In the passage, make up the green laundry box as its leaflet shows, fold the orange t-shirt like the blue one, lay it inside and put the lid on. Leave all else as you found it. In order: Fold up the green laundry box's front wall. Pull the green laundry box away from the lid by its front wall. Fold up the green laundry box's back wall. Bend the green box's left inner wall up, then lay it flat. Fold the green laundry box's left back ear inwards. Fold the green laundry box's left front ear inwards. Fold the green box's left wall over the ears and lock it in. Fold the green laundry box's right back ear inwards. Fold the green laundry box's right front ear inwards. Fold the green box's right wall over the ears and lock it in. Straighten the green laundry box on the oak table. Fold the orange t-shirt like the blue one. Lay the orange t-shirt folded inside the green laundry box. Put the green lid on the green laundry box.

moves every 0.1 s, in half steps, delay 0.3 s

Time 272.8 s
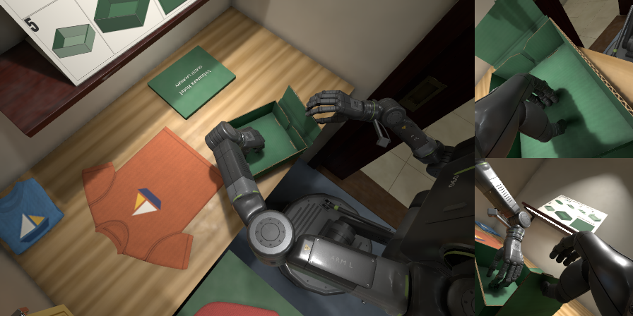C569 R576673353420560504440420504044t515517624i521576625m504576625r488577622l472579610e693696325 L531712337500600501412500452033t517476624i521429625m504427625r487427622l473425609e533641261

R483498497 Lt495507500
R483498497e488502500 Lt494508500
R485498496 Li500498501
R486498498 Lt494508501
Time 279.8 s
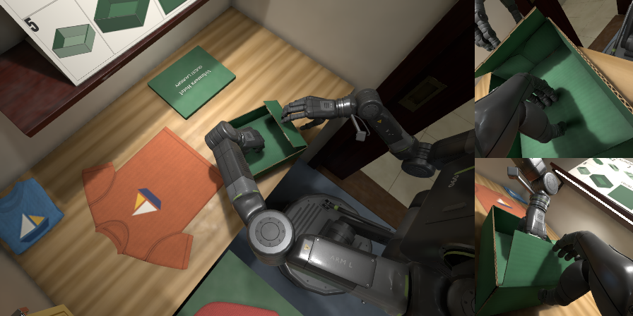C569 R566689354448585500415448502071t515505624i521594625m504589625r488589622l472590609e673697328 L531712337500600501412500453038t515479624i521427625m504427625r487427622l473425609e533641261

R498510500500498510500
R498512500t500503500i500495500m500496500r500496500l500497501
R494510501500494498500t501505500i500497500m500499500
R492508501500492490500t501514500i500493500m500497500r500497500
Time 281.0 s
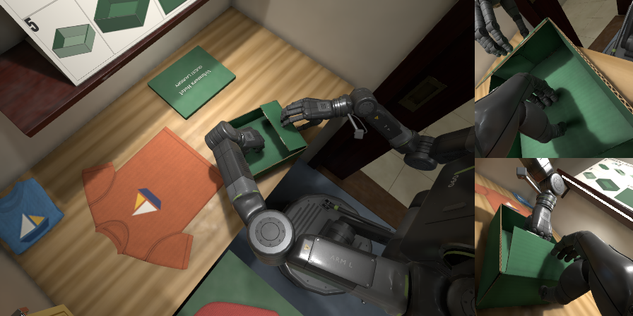C569 R565693355448585496415448494060t515509624i521583625m504584625r488585622l472588609e675696335 L531712337500600501412500453038t515480624i521427626m504427625r487427622l473425609e533641261

R492506503503492483500
R494506503502494486500i500499501
R494504503501496492500
Rm500501501
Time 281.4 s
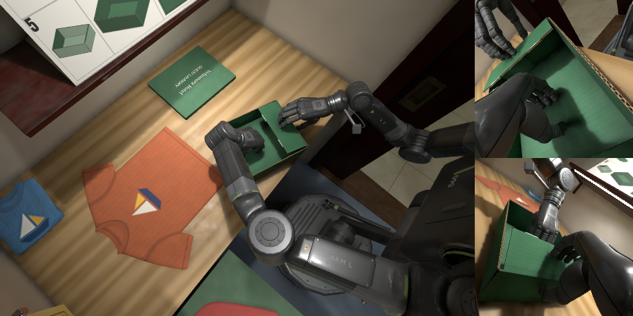C569 R564694355457590494411457488056t515511624i521582625m504582625r488583622l472586609e671694340 L531712338500600501412500452037t516479624i521427625m504427625r487427622l473425609e533641261

Lt505499501i500502501
hold
R496502501500500498500t500502500m500499500r500498500l500499500 Lm501501501
R496504501501498496500t500505500i500498499 Li500502500
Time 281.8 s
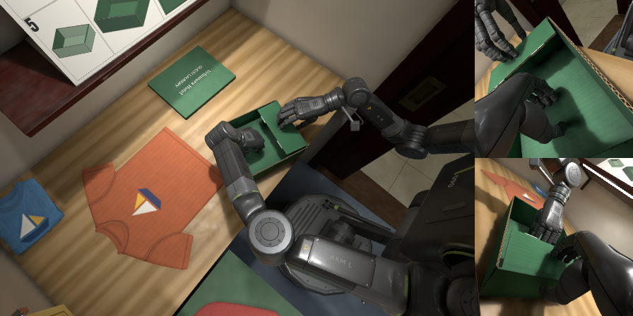C569 R564695355463593493408463485056t515511624i521581626m504582625r488583622l472585609e668693343 L531712338499600501412500453037t516479624i521427625m504427625r487427622l473425609e533641261

R494504503501496492500t500510500i500495499m500497500
R494506503502494489500t499500500i500500499m500498500 Lt504499500
R492506503502492489500t500497500i500502500 Lm499500500
R492506503502492489500t500495500
R492506503500494490500t500499500i500500501m500498500r500499500l500499500
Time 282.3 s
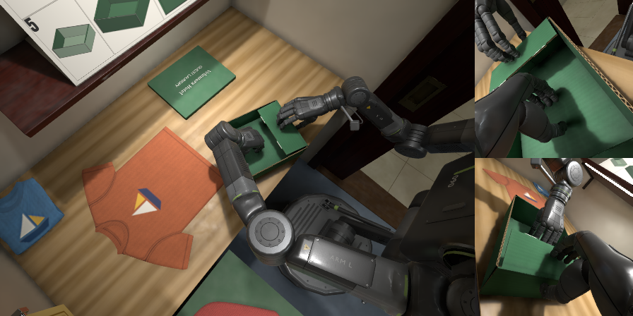C569 R564695355466594493408465483050t515516624i521579625m504582625r488581622l472583610e667693344 L531712338500600501412500452037t516479625i521428625m504428626r487427622l473425609e533641261

R494506503502494489500i500499500m500498501
R494508503502494489500 Lt503498500
R494508503502492489500
R494508503502494489500 Lm500499499
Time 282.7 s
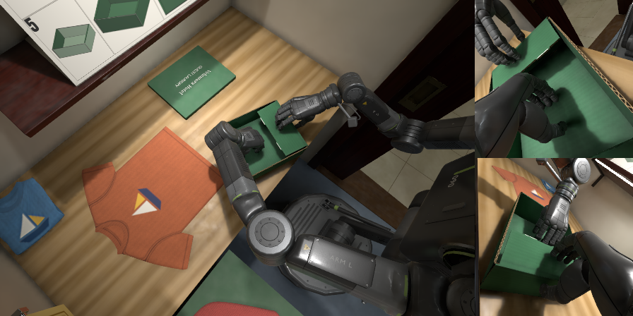C569 R563696356472596493407471478052t515513624i521581625m504580625r488581622l472583610e664691347 L531712338500600501412500452037t516479624i521427625m504428625r487427622l473425609e533641261

R494508503502494489500
R494508503502494487500t500502500i500498500m500499500r500498500l500499500 Lm500499500
R495508505502494489500t500505500r500493500l500494500 Li500503500
R494508503503494491500t500507500i500496500m500498500l500493500
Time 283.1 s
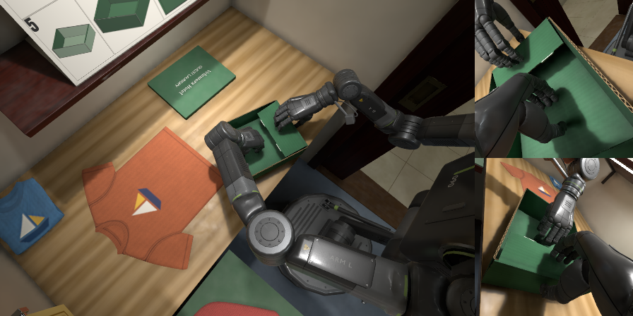C569 R563697356479597494406478473050t515514624i521580625m504578625r488580622l472582610e661689350 L531712338500600501412500452037t516479624i521427625m504428625r487427622l473425609e533641261

R496508503503494491500 Lm500501500
R496508503503494491500t500498500i500501500m500500501r500503500l500503500 Lt502498500
R496510503503496491500i500502500
R496510503503496491500m500501501
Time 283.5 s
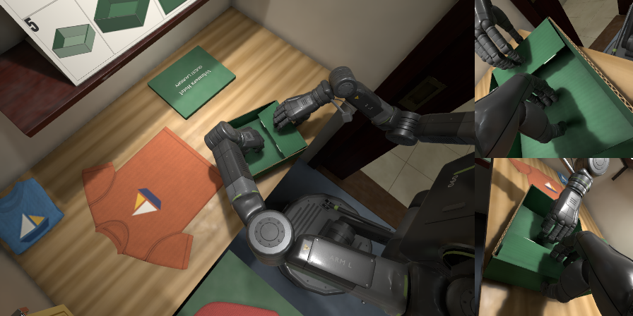C569 R562698357485599495406484469045t515518624i521577625m504577625r488575622l472577610e658687353 L531712338500600501412500452037t516479624i521427625m504427625r487427622l473425609e533641261

R496510503503496491500
R496508503503494493500t500502500i500498500r500498500l500499500
R496510503501496494500t500506500i500497500m500498500r500495500l500494500
R499510504501496494500t501508499 Lt502498501
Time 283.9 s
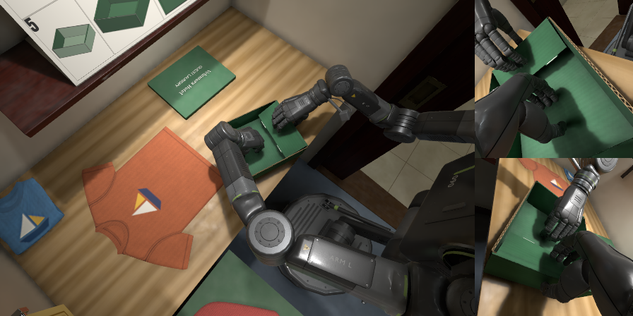C569 R562699357490599496407490466046t515516624i521578625m504578625r488577622l472580610e656686354 L531712338500600501412500452037t516479624i521427625m504427625r487427622l473425609e533641261

R499510504501496494500i500498500 Li500504500
R499508504503496493500t500498500i500499500m500497500r500502500l500503500
R496510503503496493500t499496501i500501500
R496510503503496493500i500501500m499497500 Lt501498500
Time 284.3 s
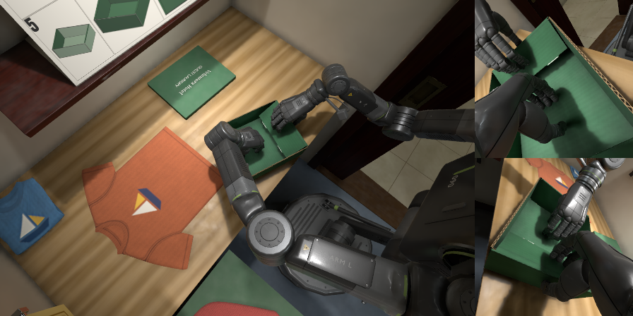C569 R562701358494600497408493463041t515520624i521575625m504577625r488574622l472575610e654685356 L531712338500600501412500452037t516479624i521427625m504427625r487427622l473425609e533641261

R497510505501496494500
R499510504501498494500t500501500i500499500m500499500r500499500l500499500
R499508504501498496500m500498500
R499508504500496500500m500497500
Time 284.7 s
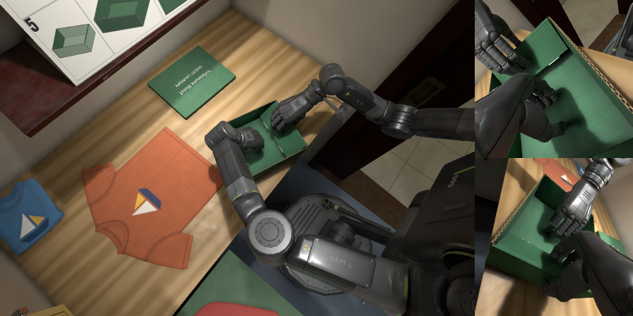C569 R562702358498600499409498460043t515518625i521575625m504576625r488576622l472578610e653683357 L531712338500600500412500452036t516479625i521427626m504427625r487427622l473425609e533641261

R499508504
R499508504498498502500
R499508504498496502500
R499508504
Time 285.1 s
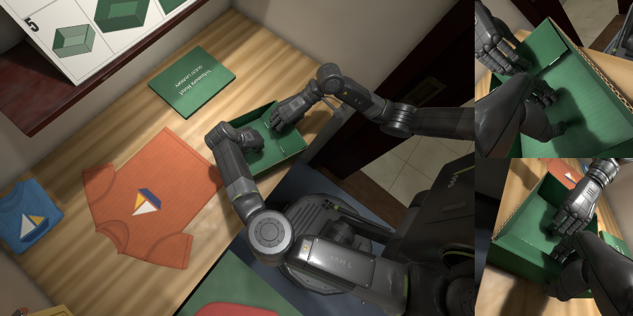C569 R562703359500600499410500457042t515519625i521575625m504575625r488575622l472577610e652683357 L531712338500600501412500452036t515479625i521427626m504427625r487427622l473425609e533641261

R499508504498496500500m500498500
R499508504t500503500i500498500m500499500r500498500l500499500
R499508504500498500500t500504499i500499500r500494500l500495500 Lt500499499
R499508504502498498500t500508499i500497500m500498500
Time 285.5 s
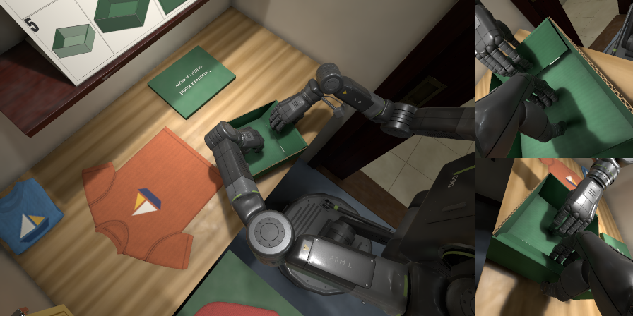C569 R561704359498600498411498455041t515519625i521575625m504575625r488575622l472577610e652683357 L531712338500600501412500452036t515479625i521427626m504427625r487427622l473425609e533641261

R501508504503498495500r500499500 Li500504499
R501508504503500493500t500506499i500496500m500498500r500499500l501497500
R499508504503500493500i500496499m500497499r500498500
R498510502503500493500t500504499i500495499l500497500
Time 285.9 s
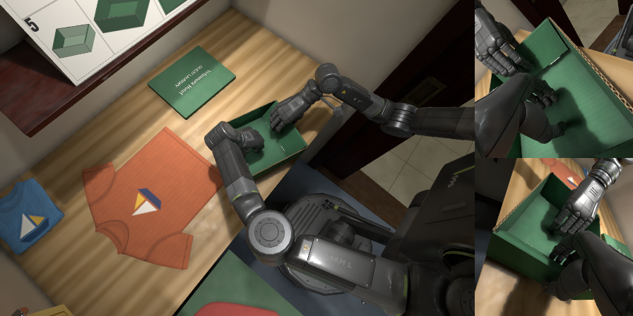C569 R561705360498600498412498453036t515523624i521573625m504574625r488571622l472573610e652683358 L531712338500600501412501452037t515480624i521428625m504427625r487427622l473425609e533641261

R498510502505500493500t500505499m500497499r500498499 Lt500497501i501504500
R498510502503500493500t500506499m500498500r500498499
R496508503503498493500t500507499i500497500m500498501 Lm501500501
R496508503503498493500t500507499i500496500
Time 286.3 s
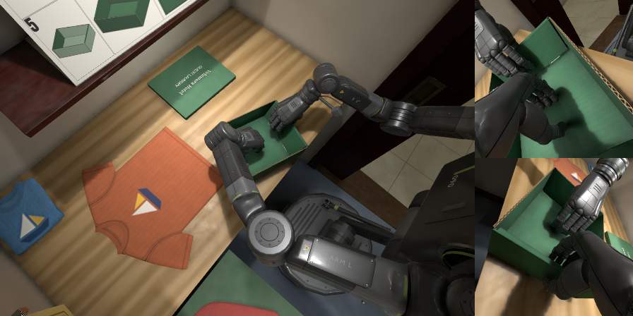C569 R562706360502600500412502453030t515526624i521570625m504571624r488570622l473570610e651682358 L531712338500600501412500452037t515480624i521428625m504428625r487427622l473425609e533641261

Rt500509498i499495499m500497500l500498500 Li500504500
Rt500506499r500500501
Rt499503500i500498500r500501501l500498500 Lm500499500
Rt499502500i500499500m500499500 Lt500497500
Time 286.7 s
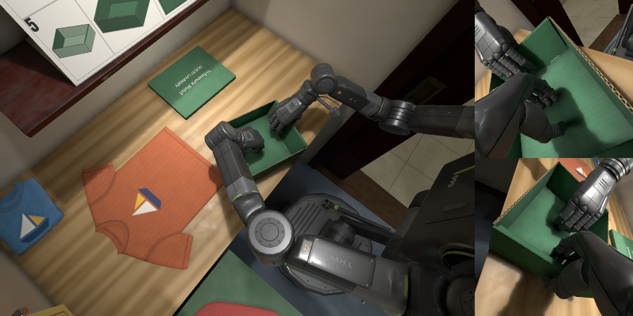C569 R562707361507600503413507452025t516529623i521568625m504569625r488568621l472569610e649681359 L531712338500600501412500452036t516479624i521428625m504428625r487427622l473425609e533641261

Rt499501500i500500501r500499500
Rt500501500r500499500 Lt500497500
R498506500t500501500i500499500m500500499r500499500
R498508500502500498500t500501500i500499499m500501500r500501500l500501500
R498508502e502494510
R498506502501500496500m500500501e502492514
R498506502e502494510 Lt499498500
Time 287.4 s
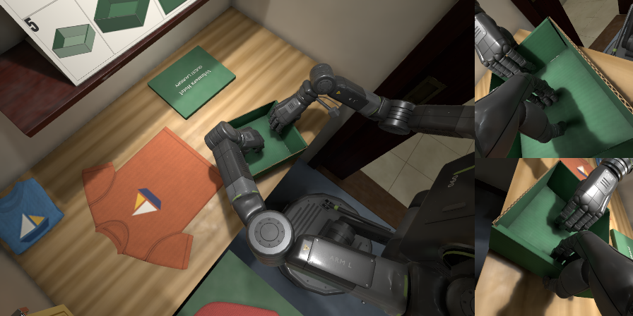C569 R562708361507600503413508452026t515528624i521568625m504568625r488568622l472566610e649681359 L531712337500600501412500452036t515479624i521428625m504427625r487427622l473425609e533641261

R500506502t500509498i500497500m500498500r500496500
Rt501520494i500491498m500495498
R501502504t503529489i499485496m500492497r500496499
R501502504t502526490i499486496r500495498
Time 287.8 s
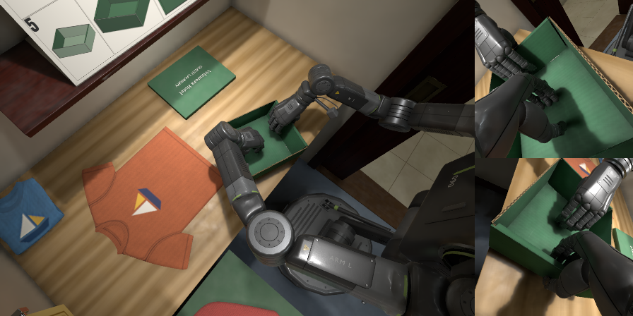C569 R562708361509599504413510452027t515527624i521569625m504569625r488569622l472567610e649680361 L531712337500600501412500452036t515479624i521428625m504427625r487427622l473425609e533641261

R501502506500502500500t504535484i499481494m500490497r500493498
R501500506t505539480i499478492m501488496
R503500506t505540479i499476492m501487496l501498500
R503500506t505540479i500476491m501486495r501493498
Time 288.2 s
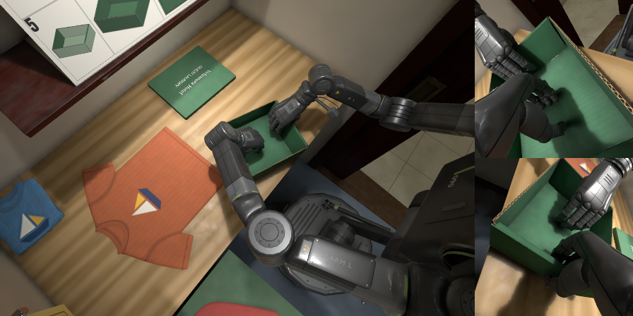C569 R562708361509600504413510452022t516531624i521568625m504569625r488567622l472567610e649680361 L531712337500600501412500452036t515479624i521428625m504427625r487427622l473425609e533641261

R501500504500500502500i500477491r501493498l500497500
R498498502t505535480i500479492m500490496l500497499 Li500503500
R498496500
R498496502t505532482i500480492m500491498r500498500l500498500 Lm499500500
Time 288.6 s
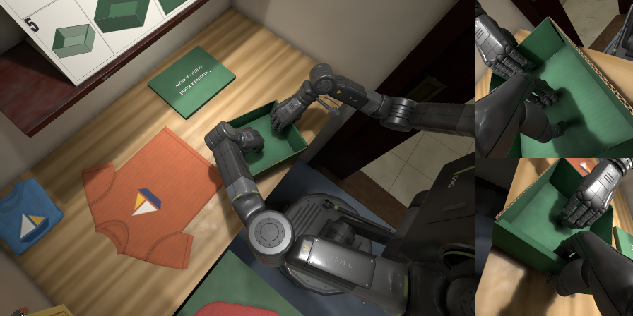C569 R564709362509599504413510452010t515538622i520562624m505563623r488563621l473566610e651680361 L531712337500600500412500452037t515479624i521428625m504427625r487427622l473425609e533641261

Li500501500
Rt504533481i497478490m500489496r500497499l500497500 Lt499497500
R500498500 L501528492
R500498498498500500500 Lt499497500i500500501
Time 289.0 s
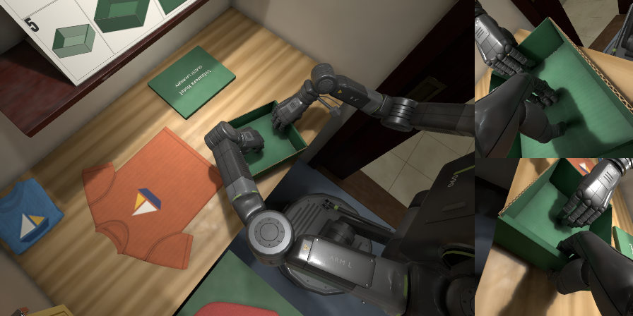C569 R564709362508600504413509452004t516542621i523560624m505561623r488561620l472563609e652680361 L530712337500600500412500452037t515480624i521429625m504427625r487427622l473425609e533641261

hold
R502498498500500500500 Lt499497500m501501500
hold
Rt503534480i493478490m500489495r500496499 Lt499497500
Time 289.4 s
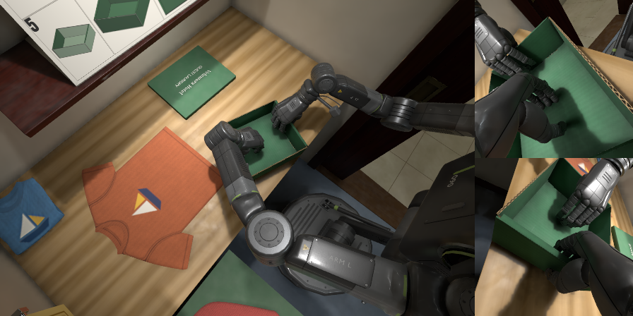C569 R564709362508600503413508452003t517541622i526559624m504560624r488561620l472560609e652680361 L530712337500600500412500452036t515479624i521429625m503427625r487427622l473425609e533641261

hold
Rt503532482i494480491l501499500 Li500499500m500499500
Rt502527486i494483493m501491496r500497499l500499500
R500500500502500498500t501524488i493484493
R500502500501500496500t500522490m500492497r500498499 L503526493
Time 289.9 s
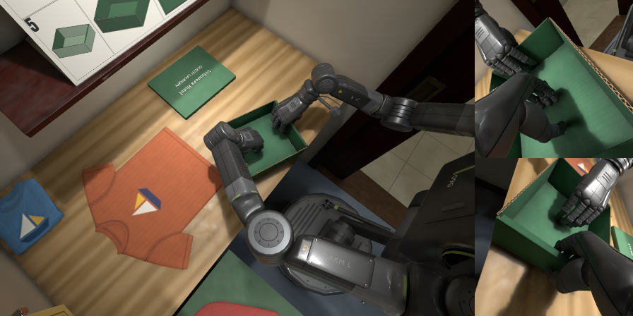C569 R564709362507600504412508452003t517541622i526559624m504560624r488560621l472560609e652680361 L530712337500600500412501452035t515479624i521428626m504428625r487427622l473425609e533641261

R500504502501500496500t501520491i497485494m500493496l501498500
R500504502501500496500t502519492i499487495m500493497 Lt499498500
R501506504r500499500l500499500
R499508504501500496500t502518493i499488496 L503528493
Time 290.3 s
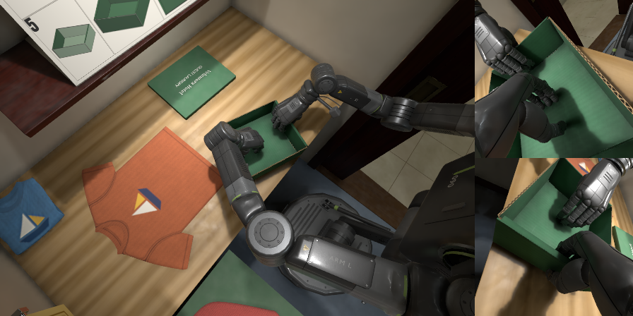C569 R564709362509600504413510452004t515540622i521559624m504560624r488560620l472560609e651680361 L530712337500600500412500452036t515478624i521428625m504427625r487427622l473425609e533641261

Rl500501500
R501510504503500495500 Lt499499500
R501512504t502518493i499489496m501494497
R501512504503502495500t502517493l500499500
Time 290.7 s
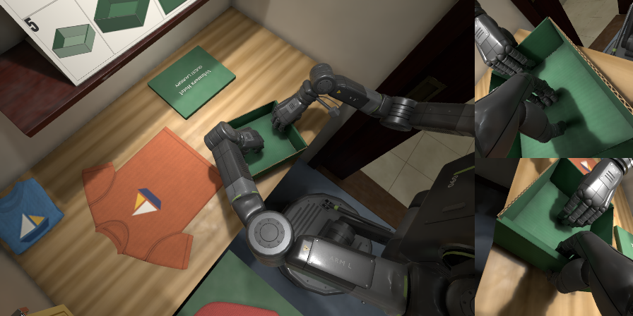C569 R564709362511599505413511452005t515540623i521559624m504559624r488560620l472559609e651680361 L530712337500600500412500452036t515478624i521428625m504427625r487427622l473425609e533641261

R501514504
R501514504501500496500 Lt500499500i500499500
R501516504501500496500
R501516504503500493500
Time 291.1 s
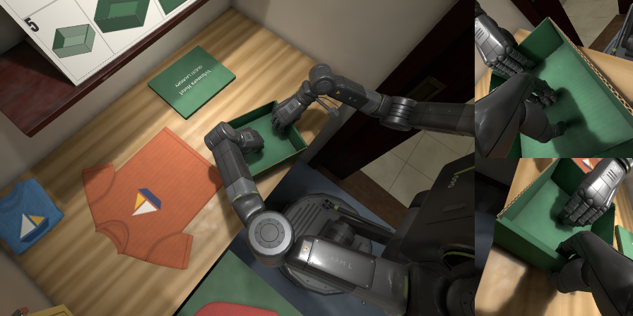C569 R564709362512599506413514453005t515540623i520559624m505559623r488560621l472559609e650679361 L530712337500600501412500452036t515479624i521428625m504427625r487427622l473425609e533641261

R501518504
hold
Li501498501
Lm499501500
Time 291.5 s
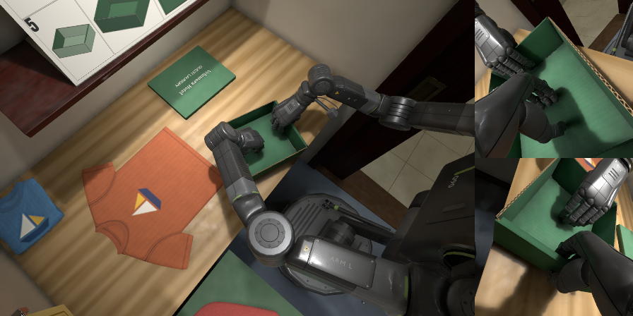C569 R564709362514599508414516452005t516539623i520559624m505559623r488560620l472558609e649679362 L530712337499600500412500452036t514479624i520428625m504427625r487427622l473425609e533641261

hold
Rt501517494i500490497r501499500l500501500
Rt500509497i500495498m500497499r500499500 Li501498501
R501512504t500501500i500499500m500499500r499500500l500499500 Lm501500500
R501510504498502500500t500499500i500501500m500501500r500501500l500501500
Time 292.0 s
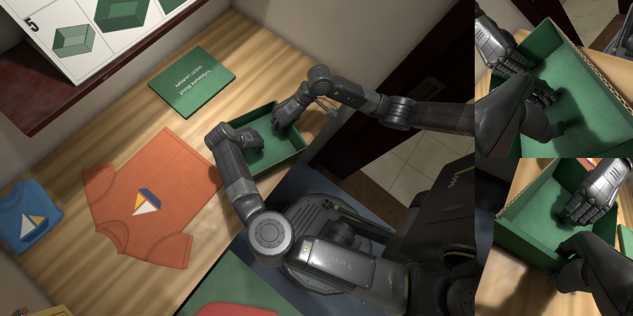C569 R563709362514599508414516452005t516539623i520558624m505559623r488560620l472558609e649679362 L530712337500600501412500452036t515479624i521428625m504428625r487427622l473425609e533641261

R501504504i500502500m500502500r500502500 Lt501500501
R502500502498500502500t500499499i500502500m500503500r500503500l500503500 Li501498501
R500496500498500502500t500498499i500502500r500503500l500503500
R500490500498500502500t500496500i499504500m500504500r500504500l500504500
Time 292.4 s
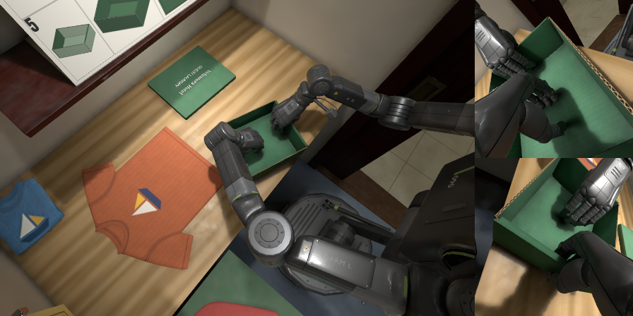C569 R563710362514599507413516453007t515537624i521559624m505559623r487560621l472559609e649679361 L530712337500600501412500452036t515479624i521428625m504428625r487427622l473425609e533641261

R500480500497500505500
R500472500497500507500t500495501i500502500m500502501l500504500 Lt499500500i500497501
R500470500497500507500t500495501i501501501r500502501l500506500
R500470500497500505500t500495501i501501501m500501502
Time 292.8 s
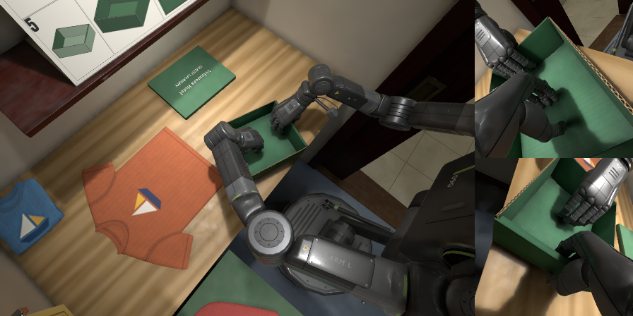C569 R564709362513599506413514453013t515535623i520563624m505563623r488564621l472563609e650679361 L530712337500600500412500452036t516479625i522428626m504428625r487427622l473425609e533641261

R500472500497500505500t500496501
R502472498497500505500t500500501m499502501r500499500l500499500
R503470495497500507500t500506499i500498500m499500500
R503468495495500507500t500501500i500499500m500499500
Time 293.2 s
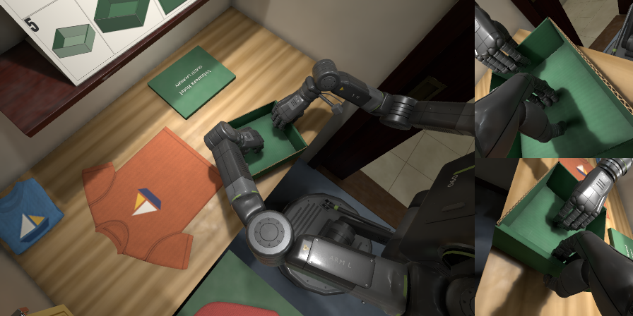C569 R564703362508600504413509452021t515530624i521565625m505565624r488566621l472569609e650679362 L530712337500600500412500452036t515479625i521428626m504428625r487427622l473425609e533641261

R503470495495500505500m500498500 Li500496500
R503470495497500505500
R503468495497500505500
R504472497497500505500t500505500i500495500m500496500r500496500l500495500 Lt499501500
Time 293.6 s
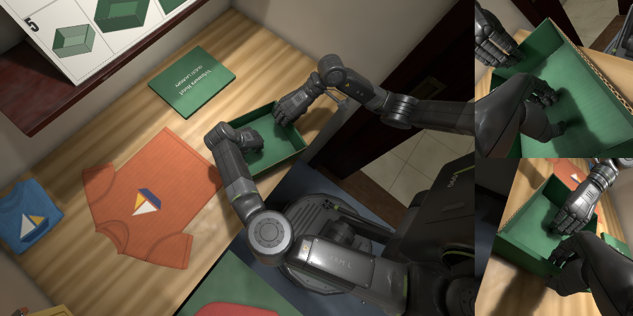C569 R564698361504600502412504452019t515532624i521564625m504566625r488566621l472568609e651679363 L530712337500600501412500452036t515479624i521428626m504428625r487427622l473425609e533641261

R504482499m500495500 Li500497501
R506490499t500505500i500495500m500495500r500495500l500494500
R506492499i500499500m500499500r500496500 Lm500499500
R506492499t501510497i500495498m500498499
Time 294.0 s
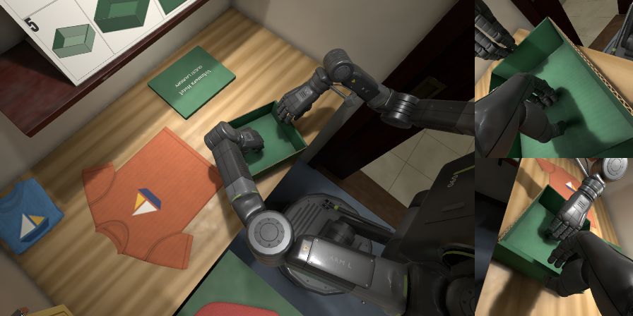C569 R565691360500600500412500452019t515530625i521564625m504564625r488565621l472567609e651678364 L530712337499600500412500452036t515478624i521427625m504428625r487427622l473425609e533641261

R506494499t500502499i500498500m500499500
R506496499t500507498i500496499m500498499r500498500l500499500 Lt499501501
R504500499t499495502i500502501m500500501r500499500
R502504500t500505499i500498499m500498500
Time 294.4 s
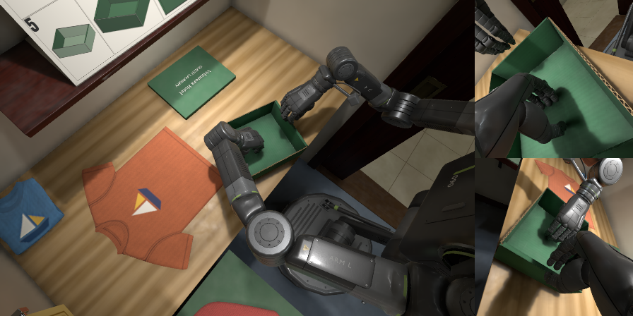C569 R566690360500600499412500452007t515537624i521558625m504560625r488559621l472561609e652678364 L530712337500600500412500452036t515479624i521428625m504427625r487427622l473425609e533641261

R502506500t500496502i500501501m500500501 Li500496501
R502506500t500498501m500499500
hold
Rm500499500
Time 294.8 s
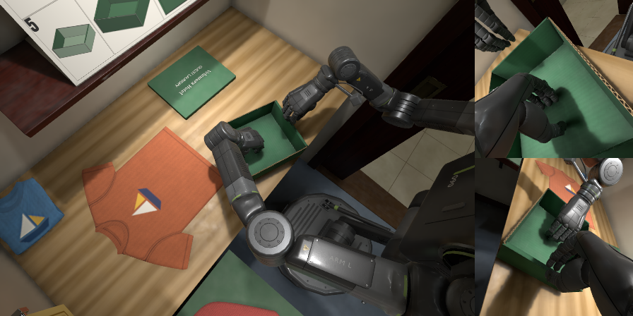C569 R567689359500600499412500452004t515539624i521557625m504558625r488558621l472560609e653679364 L530712337500600500412500452036t515479624i521428625m504427625r487427622l473425609e533641261

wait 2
R502488500t500495500i500504500m500504500r500504500l500504500 L503506493t500506500i500491501m500497500r500496500l500496500
R506476501t500492500i500508500m500508500r500508500l500507500 L501486492t500504500i500493501m500499500r500498500l500498500
R509468503i500507500 L497468492498500500500t500504500
R512466500r500504500 L493456493498500502500t500499500i501500500
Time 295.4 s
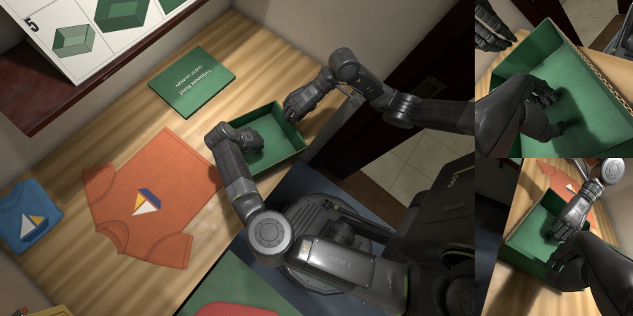C569 R568690359500600499412500452005t515537625i521557626m504557625r488558621l472560609e654679364 L530712337500600500412500452036t515478624i521428625m504427625r487427622l473425609e533641261

R516466497 L492454491499500504500i500504499
R516468499t500498500i500501500m500501500r500501500l500501500 L490456490499500504500
R516474501500504502500t500493500i500506500m500506500r500506500l500507500 L488458492499500504500t500499500i500503500e490470491
R518478501499506504500t500488500i500512500m500512500r500512500l500512500 L486458492497498505500t500497500i500503500m500502500r500504500l500503500
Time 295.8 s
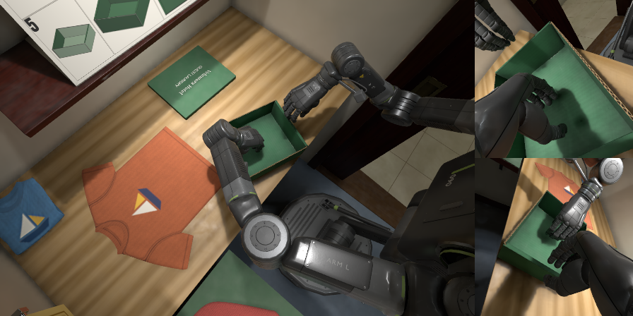C569 R569685360500600499412500452020t515530625i521565626m504565625r488565621l472567609e653678366 L529707336499600499412499452044t515482624i521421626m504426625r487425622l473423609e531639259

R524482500497510507500t500486500i500514500m500514500r500513500l501513500 L480464487497498505500t500496499m500501500
R529484501497510509500r500509500l501509500 L471472483497500505500t501484496i500508498m500504499
R529484501497512509500 L464476480t500498500i500502500m499500500
R529484501497512509500r500502500 L464476482499500504500t501489498i500507499m500503500
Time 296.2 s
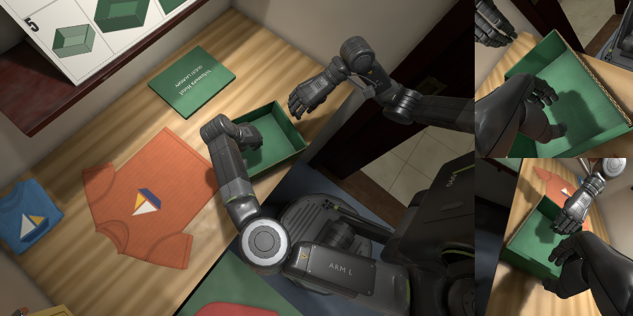C569 R572680360499600499411498454033t515523625i521571626m504571625r488571622l472574610e654677367 L526699334496600498413495452039t515480625i521426626m504426625r487426622l473424609e529633256

R527484502497512509500 L466476481497500505500t500507502i500498501m500500501
R529486501497512509500 L466480481497500505500t500505501i500499500m500501500r500501500l500502500
R529484501497512509500 L471500483
R528486499497512507500 L479526485t500501500i500501500m500502500r500502500l500502500
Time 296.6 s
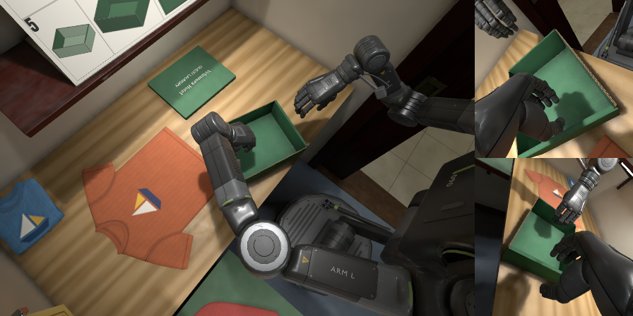C569 R577677360493600498408492461052t515514625i521580626m504580625r488580621l473582610e660679366 L520694331493600496413492452027t515472623i521431625m504429625r487429622l473426609e528630255

R528484499497512507500 L490540491t500495499i500502500m500501500
R527484502495512509500 L498540498t500499500i500501500
R529486501495512509500 L500540500t500494499i500502500m500501500
R527486502497512509500 L502538498t500502500i500499500m500499500e506512511
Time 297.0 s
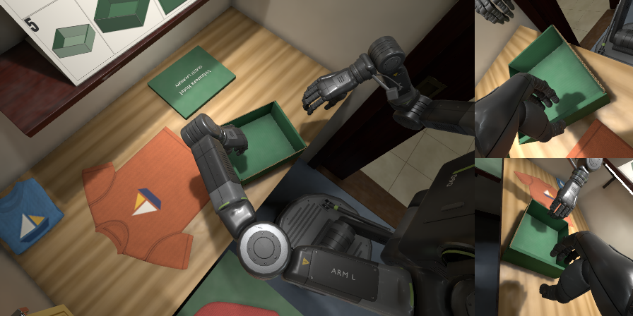C569 R582674361487599497406486469052t515513625i521580626m504580625r488581621l473583610e666682365 L514694328492600495413490452031t515476624i521430625m504430625r487430622l473428609e528630254

R518490501499508504500 L502524498t500502501m500500501e503506508
L502506500
Lm500501500
hold
